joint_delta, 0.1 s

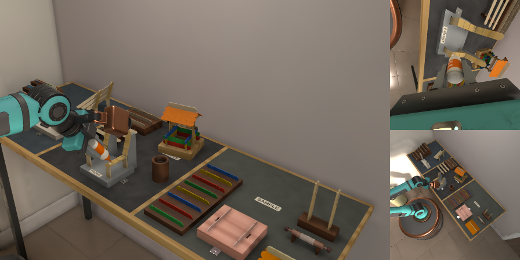R joints -4 -42 136 3 51 56, 371 30 135, 57 8 -82, 64 59 50, 31. Camera -119 -835 735, 63 61 -48, 71 -70 4

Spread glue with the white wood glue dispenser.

R499517500500483499496
